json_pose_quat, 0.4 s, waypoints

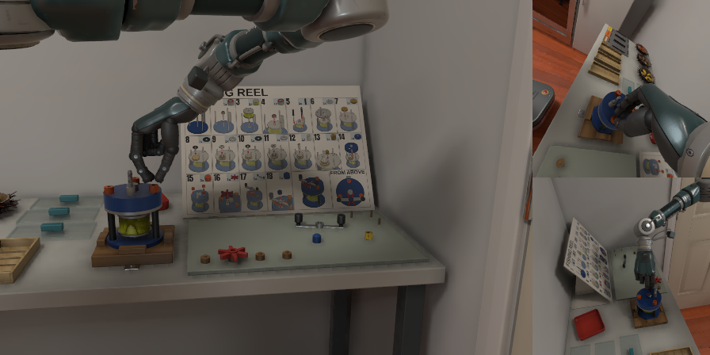R 487 -251 143, -5 8 -100, 23 97 7, 3, tips 14 38 124, 21 57 125, 4 56 126, -10 40 66, -21 39 59. Base. Camera -369 -321 361, 96 -14 -26, -14 -99 1
{"arm": {"position": [0.487, -0.251, 0.143], "rotation": [0.030, -0.116, -0.992, -0.038], "gripper": 0.003, "thumb": [0.014, 0.038, 0.124], "index": [0.021, 0.057, 0.125], "middle": [0.004, 0.056, 0.126], "ring": [-0.010, 0.040, 0.066], "little": [-0.021, 0.039, 0.059]}, "base": [0.000, 0.000, 0.000]}

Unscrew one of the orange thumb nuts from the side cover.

{"arm": {"position": [0.487, -0.250, 0.143], "rotation": [0.030, -0.271, -0.961, -0.040], "gripper": 0.004, "index": [0.020, 0.058, 0.126], "middle": [0.004, 0.056, 0.125]}}
